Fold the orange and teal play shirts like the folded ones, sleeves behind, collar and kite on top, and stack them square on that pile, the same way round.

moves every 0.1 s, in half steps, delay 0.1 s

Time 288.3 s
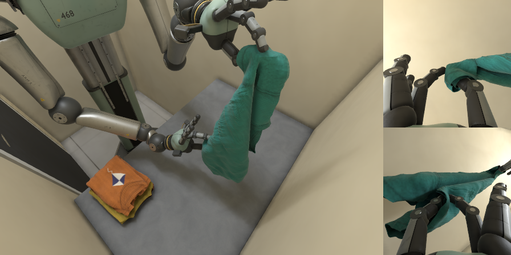C555 R513627327582450474452414515000t500490646i523592638m500507649r477596634e386621357 L527545322549496413502600497000t500508646i523422645m500491649r477422645e480618425

R490496502i500498501r500493504 L500510518
R487496502500500503500i500498501r500493504 L499514526
R486496501r500493504 L499516528
R485496503i500497502r500493504 L501518530502502501500
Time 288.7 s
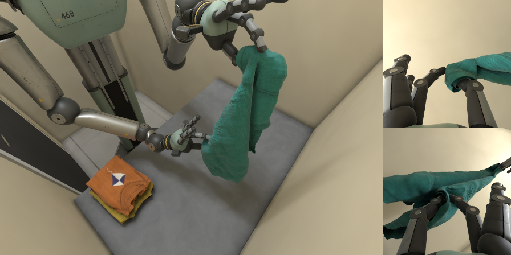C555 R512627326583450474453413515000t500490646i523589640m500507649r477588640e384622356 L527547325549496413502600497000t500508646i523422645m500491649r477422645e479619429

R485494503502500501500i500495503r500493504 L501520530
R483496501500500503500r500494503 L502522534
R483494501500500503500i500498501 L504520535
R482494500i500499501 L501522535502502501500
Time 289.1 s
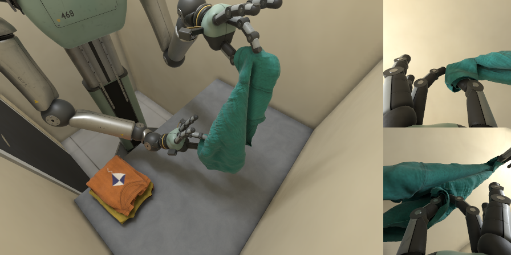C555 R509626327584452474454412514000t500490646i523585642m500507649r477581644e379622355 L528552332549497413501600497000t500508646i523422645m500491649r477422645e478622437

R483494501502500501500i500499501r500498500 L501522535
R483496501500500503500i500499500 L502522534
R483494501500500503500i500503498 L502522534
R484496500 L502520534503502500500e497502543
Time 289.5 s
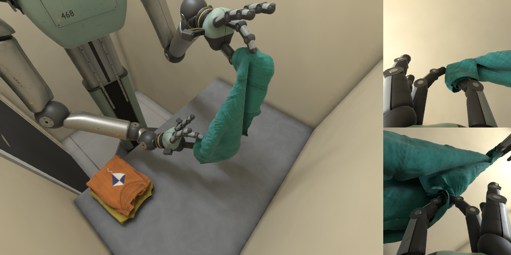C555 R505625327585454474456411514000t500490646i523583643m500507649r477577645e373623353 L529558340548498412500600498000t500508646i523422645m500491649r477422645e478624450

R485494503502500501500i500499500 L502520534e500500543
R486494501i500499501 L502520531e499500544
R486496501500500503500i500498501 L501518530e499500541
R486496501i500498501 L499514526e498498536
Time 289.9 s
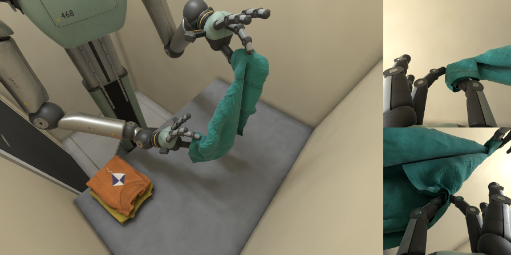C555 R502625327585455473457411513000t500490646i523585642m500507649r477577645e370623352 L530562346547499412500600499000t500508646i523422645m500491649r477422645e478624458

R487496500i500501499 L500512521502500501500e499496531
Ri500499500 L500506513e501496517
Le500500506
Ri500497501 L497500500
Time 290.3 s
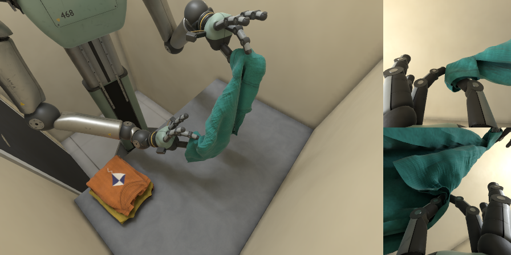C555 R500624326586456473458410513000t500490646i523584642m500507649r477577645e368622351 L531565351547500412500600500000t500508646i523422645m500491649r477422645e477623464

Ri500497502
Ri500496502
R496498502
Ri500499500
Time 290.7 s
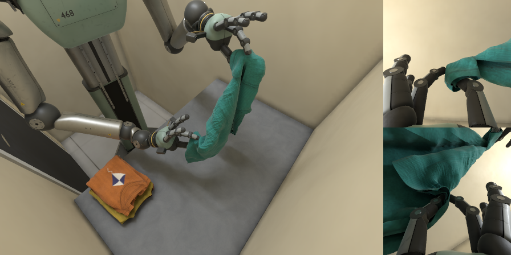C555 R501624326586456473458410513000t500490646i523581644m500507649r477577645e368622351 L531565351547500412500600500000t500508646i523422645m500491649r477422645e477623464

Ri500499500
Ri500499500
hold
hold
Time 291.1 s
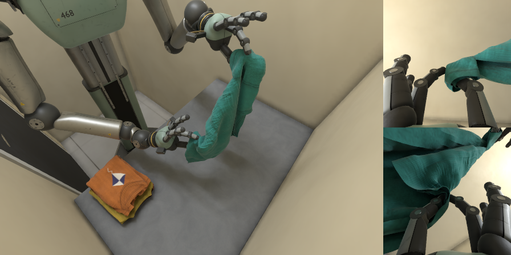C555 R500624327586456473458410513000t500490646i523579645m500507649r477577645e368622351 L531565351547500412500600500000t500508646i523422645m500491649r477422645e477623464

hold
hold
hold
hold
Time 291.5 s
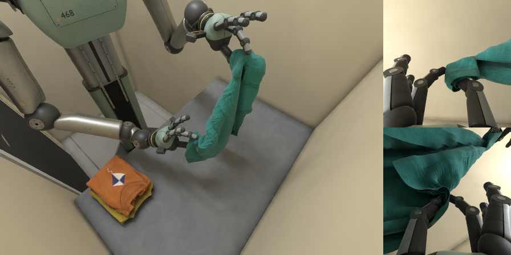C555 R500624326586456473458410513000t500490646i523578645m500507649r477577645e368622351 L531565351547500412500600500000t500508646i523422645m500491649r477422645e477623464

hold
hold
hold
hold
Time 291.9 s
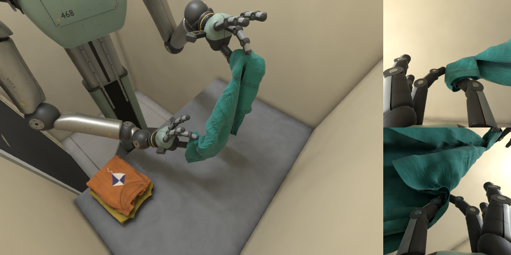C555 R500624326586456473458410513000t500490646i523578645m500507649r477577645e368622351 L531565351547500412500600500000t500508646i523422645m500491649r477422645e477623464

hold
hold
hold
hold
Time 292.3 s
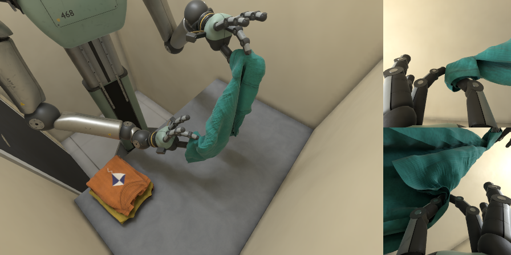C555 R500624326586456473458410513000t500490646i523578645m500507649r477577645e368622351 L531565351547500412500600500000t500508646i523422645m500491649r477422645e477623464

hold
hold
hold
hold
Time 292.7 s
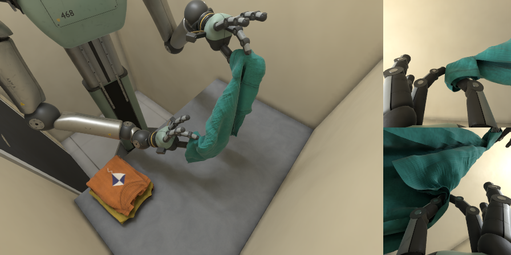C555 R500624326586456473458410513000t500490646i523578645m500507649r477577645e368622351 L531565351547500412500600500000t500508646i523422645m500491649r477422645e477623464

hold
hold
hold
hold
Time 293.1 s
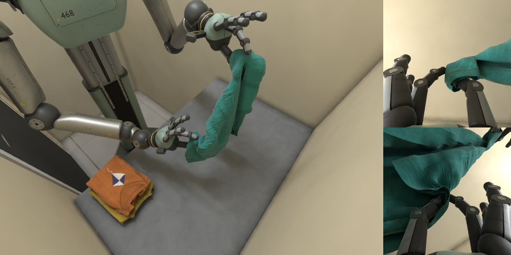C555 R500624326586456473458410513000t500490646i523578645m500507649r477577645e368622351 L531565351547500412500600500000t500508646i523422645m500491649r477422645e477623464

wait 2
R497498497502500501500
R496494486502500504500
R491490468502500510500
R485482453505502515500
R479476442506504521500
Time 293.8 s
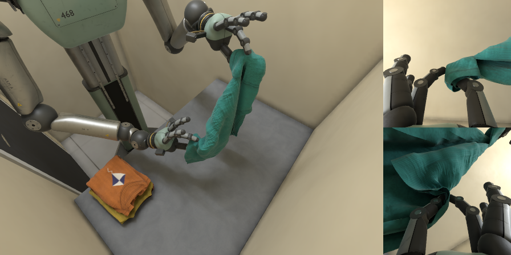C555 R500624323587459473461409512000t500490646i523578645m500507649r477577645e366621348 L531565351547500412500600500000t500508646i523422645m500491649r477422645e477623464

R473470442508502525500
R468464446509502526500
R463458455511504528500e440470456
R458454463509504529500e439466461
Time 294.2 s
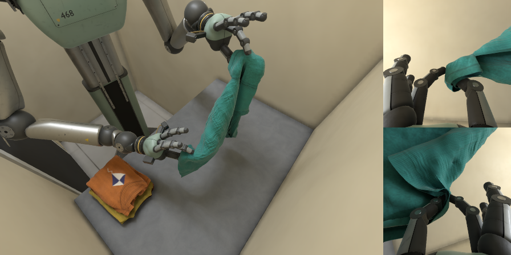C555 R495618310592477469478403507000t500490646i523578645m500507648r477577645e354616337 L531565351547500412500600500000t500508646i523422645m500491649r477422645e477623464

R495498496500502500500
hold
hold
hold
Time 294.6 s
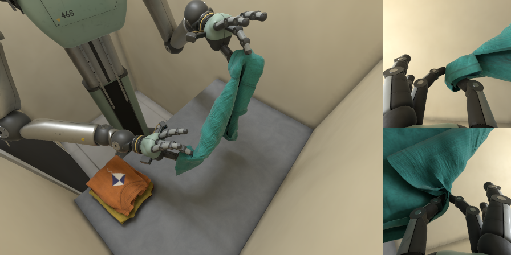C555 R495617310592479468480402507000t500490646i523578645m500507648r477577645e354616337 L531565351547500412500600500000t500508646i523422645m500491649r477422645e477623464

R497498500
hold
hold
Re501506514
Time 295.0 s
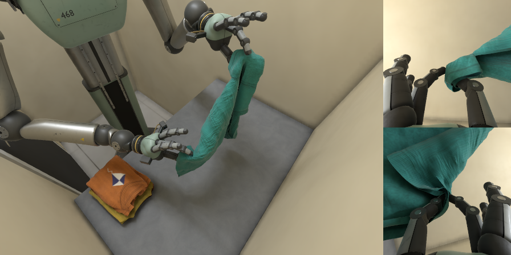C555 R495617310592478468480402507000t500490646i523578645m500507648r477577645e354616337 L531565351547500412500600500000t500508646i523422645m500491649r477422645e477623464

Re498518536
Re499524550
Re503524555
R500496503e507524559
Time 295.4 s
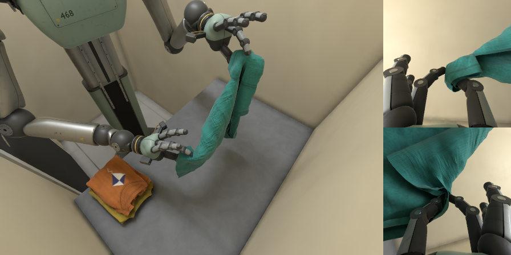C555 R495617310592478468480402507000t500490646i523578645m500507648r477577645e353619343 L530565350547500412500600500000t500508646i523422645m500491649r477422645e477623464

Re510522559
Re514520560
Re517516557
Re511510536
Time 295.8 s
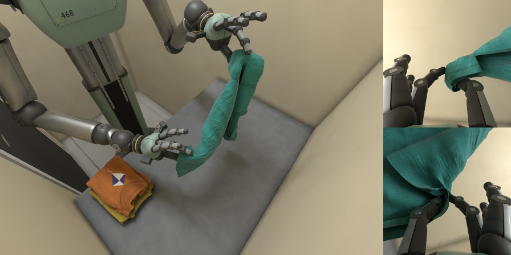C555 R495617310592478468480402507000t500490646i523578645m500507648r477577645e355623356 L531565351547500412500600500000t500508646i523422645m500491649r477422645e477623464

hold
hold
R497498500
hold
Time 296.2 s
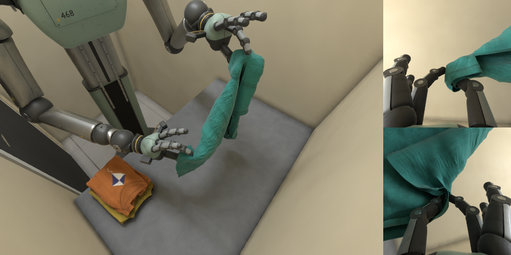C555 R495617310592478468480402507000t500490646i523578645m500507648r477577645e356625361 L531565351547500412500600500000t500508646i523422645m500491649r477422645e477623464

hold
hold
hold
hold
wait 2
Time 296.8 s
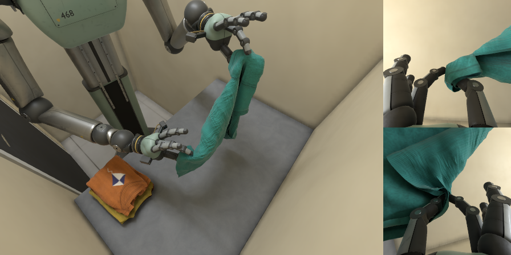C555 R495617310592478468480402507000t500490646i523578645m500507648r477577645e356625361 L531565351547500412500600500000t500508646i523422645m500491649r477422645e477623464

hold
hold
hold
hold
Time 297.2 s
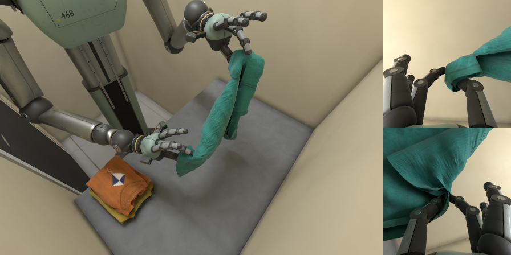C555 R495617310592478468480402507000t500490646i523578645m500507648r477577645e356625361 L531565351547500412500600500000t500508646i523422645m500491649r477422645e477623464

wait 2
Re506502508
Re513504525
Re520506538
Re521508540
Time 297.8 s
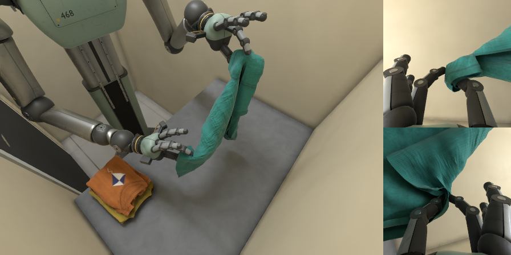C555 R495617310592478468480402507000t500490646i523578645m500507648r477577645e357625364 L531565351547500412500600500000t500508646i523422645m500491649r477422645e477623464

hold
Re508502509
hold
hold
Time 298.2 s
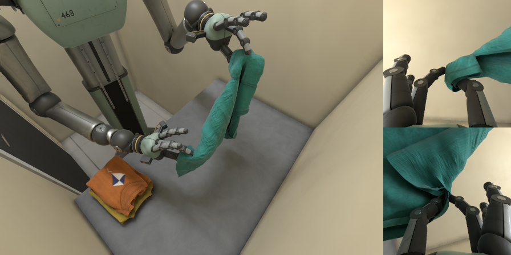C555 R495617310592478468480402507000t500490646i523578645m500507648r477577645e360626369 L531565351547500412500600500000t500508646i523422645m500491649r477422645e477623464

hold
hold
hold
R491492498502502501500
R484488494503504505500
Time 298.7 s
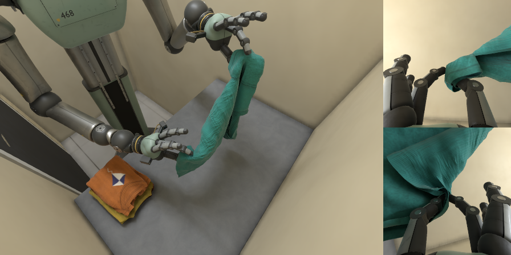C555 R495617310592479468480402507000t500490646i523578645m500507648r477577645e360626370 L531565351547500412500600500000t500508646i523422645m500491649r477422645e477623464

R480486493503506508500
R477484493505506510500
R477482493505508510500
R477480490504508511500
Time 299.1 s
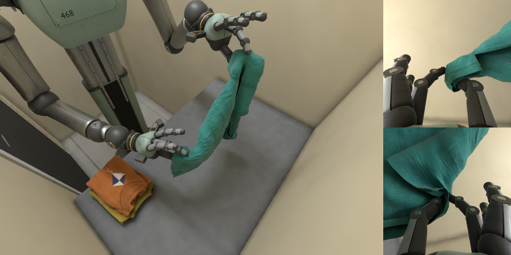C555 R491615308592485464485401505000t500490646i523578645m500507648r477577645e357626371 L531565351547500412500600500000t500508646i523422645m500491649r477422645e477623464

R475480492505508512500
R475480492506508511500
R475480492505510510500
R474480491504510511500
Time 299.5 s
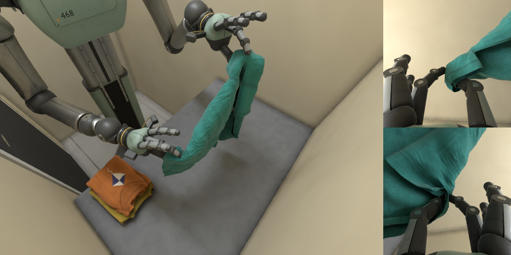C555 R486611306590494458494400501000t500490646i523578645m500507648r477577645e354626373 L531565351547500412500600500000t500508646i523422645m500491649r477422645e477623464

R477482490504508511500
R478484492505506510500
R481486494505506510500
R483486496503506508500
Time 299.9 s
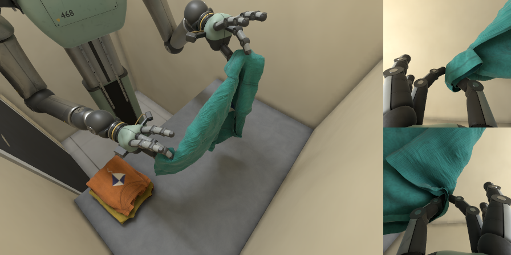C555 R481608304588503452502400498000t500490646i523578645m500507648r477577645e353626374 L531565351547500412500600500000t500508646i523422645m500491649r477422645e477623464

hold
hold
hold
R497498500
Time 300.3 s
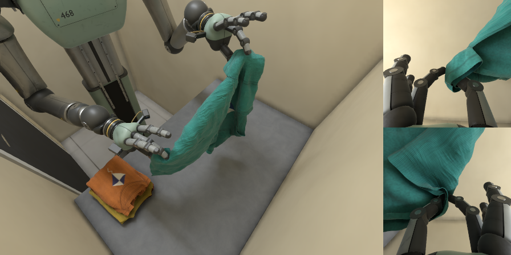C555 R479606303586507450506400496000t500490646i523578645m500507648r477577645e353626375 L531565351547500412500600500000t500508646i523422645m500491649r477422645e477623464

hold
hold
hold
R499498502
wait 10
B495500501
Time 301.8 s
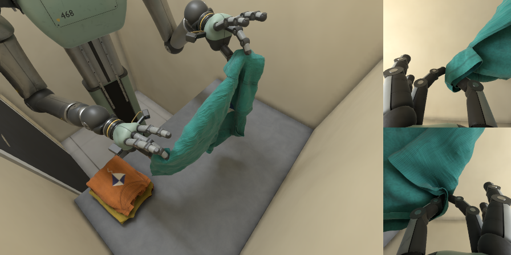C555 R479606303586507450506400496000t500490646i523578645m500507648r477577645e353626375 L531565351547500412500600500000t500508646i523422645m500491649r477422645e477623464

B485500504
B473500507
B462500509
B453501511
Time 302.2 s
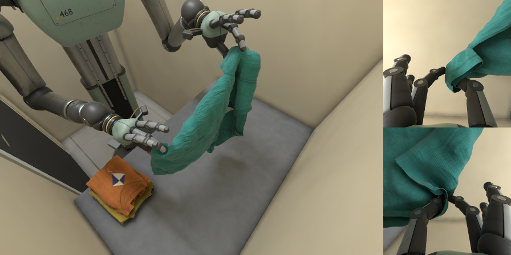C555 R477607309587507451506400496000t500490646i523578645m500507648r477577645e349626379 L527566358548501412499600500000t500508646i523422645m500491649r477422645e473623470

B445501514
B441500515
B436499516
B435500516
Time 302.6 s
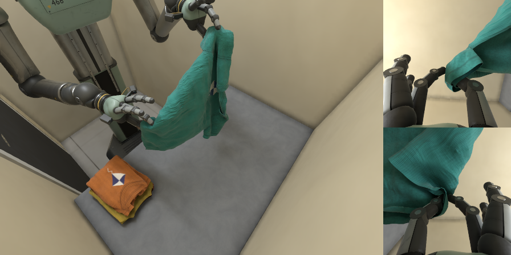C555 R465606333589507455506400497000t500490646i523578645m500507648r477577645e336626395 L514565383552500415500600500000t500508646i523422645m500491649r477422645e457623491

B435500517
B437500516
B443500515
B449500513
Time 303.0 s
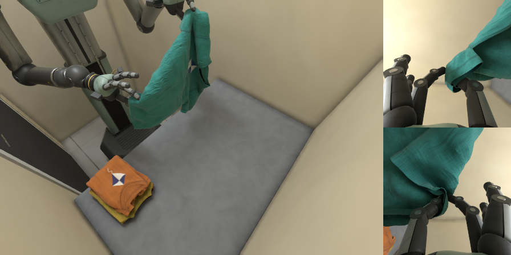C555 R451606358591506460506400497000t500490646i523578645m500507648r477577645e320626413 L497565411556500417500600500000t500508646i523422645m500491649r477422645e435623515

B457500511
B467500508
B478500506
B488500503
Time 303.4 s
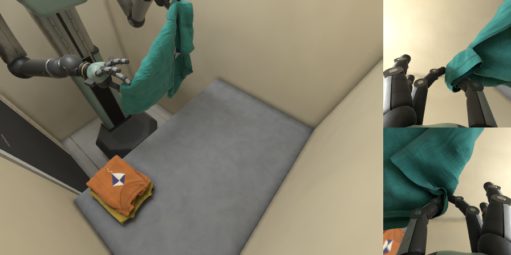C555 R442606373592506462506400497000t500490646i523578645m500507648r477577645e308626425 L486565427559500419500600500000t500508646i523422645m500491649r477422645e420623530

hold
hold
hold
hold
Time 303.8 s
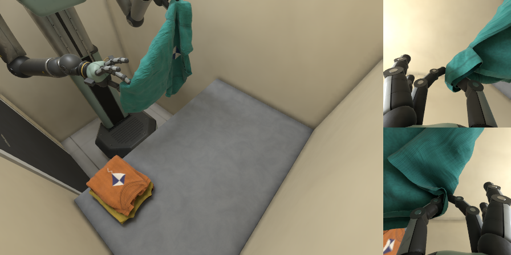C555 R442607373592507463506400497000t500490646i523578645m500507648r477577645e307626427 L486565427559500419499600500000t500508646i523422645m500491649r477422645e418623533

hold
hold
hold
hold
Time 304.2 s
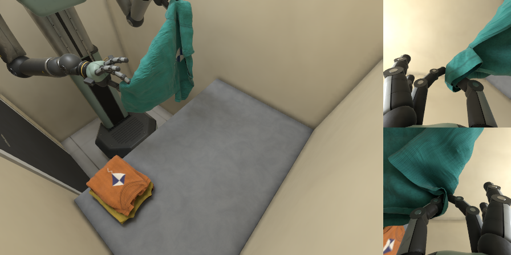C555 R442606374593506463506400497000t500490646i523578645m500507648r477577645e306626427 L486565428559500419500600500000t500508646i523422645m500491649r477422645e417623533

hold
hold
hold
hold
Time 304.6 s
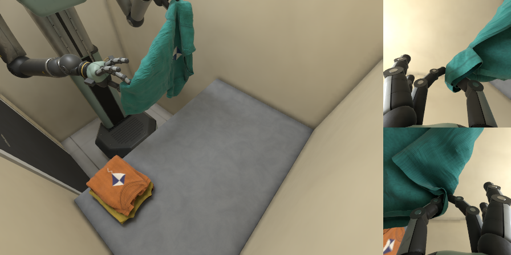C555 R442606373593507463506400497000t500490646i523578645m500507648r477577645e306626427 L486565428559500419500600500000t500508646i523422645m500491649r477422645e418623533

hold
hold
hold
hold
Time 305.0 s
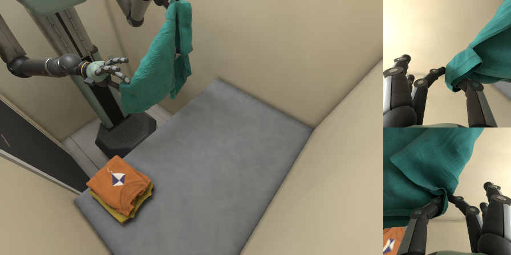C555 R442606374593507463506400497000t500490646i523578645m500507648r477577645e306626427 L486565428559500419500600500000t500508646i523422645m500491649r477422645e417623533

hold
hold
hold
hold
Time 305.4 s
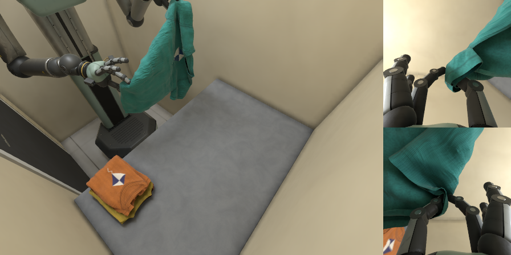C555 R442606374593507463506400497000t500490646i523578645m500507648r477577645e306626427 L486565428559500419500600500000t500508646i523422645m500491649r477422645e417623533

hold
hold
hold
hold
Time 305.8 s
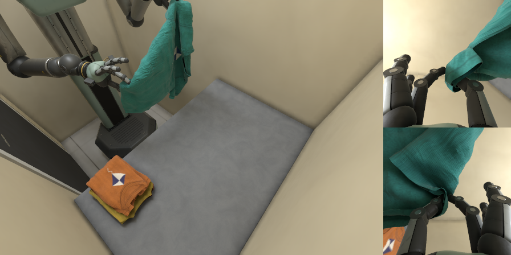C555 R442606374593507463506400497000t500490646i523578645m500507648r477577645e306626427 L486565428559500419500600500000t500508646i523422645m500491649r477422645e417623533

hold
hold
hold
hold
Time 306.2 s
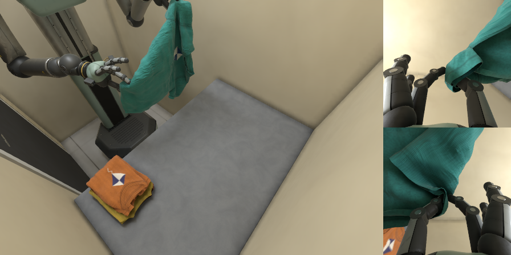C555 R442606374593507463506400497000t500490646i523578645m500507648r477577645e306626427 L486565428559500419500600500000t500508646i523422645m500491649r477422645e417623533

hold
hold
hold
hold
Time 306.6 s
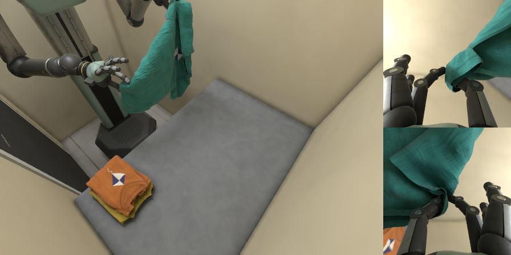C555 R442606374593507463506400497000t500490646i523578645m500507648r477577645e306626427 L486565428559500419500600500000t500508646i523422645m500491649r477422645e417623533

hold
hold
hold
R494502508501500502500 L498504507500496500500
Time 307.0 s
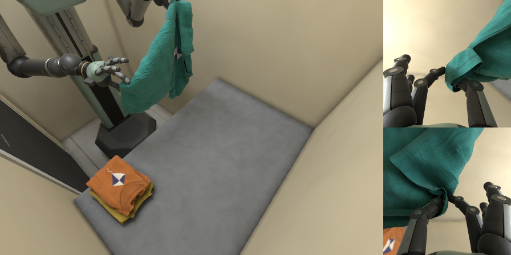C555 R442606374593507463506400497000t500490646i523578645m500507648r477577645e306626427 L486565428559500419500600500000t500508646i523422645m500491649r477422645e417623533

R492506515 L498512513500494500500
R490508519500498503500 L498516515500492500500
R490508519501498504500 L499518520500490500500
R490510519501498504500 L500520518501488502500
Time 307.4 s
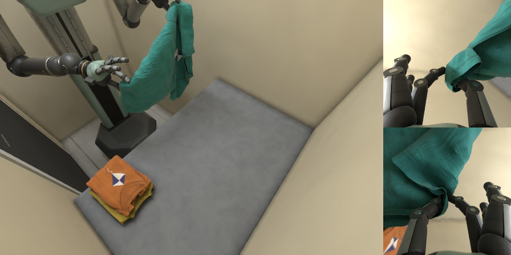C555 R441608377593508463508400497000t500490646i523578645m500507648r477577645e305626429 L486568430563501422499600500000t500508646i523422645m500491649r477422645e412624532

R492514521501498504500 L500524518501488502500
R493516519502498506500 L502526517503488500500
R495514518502498506500 L500526516503488500500
R495516518502498506500 L500526516504488505500
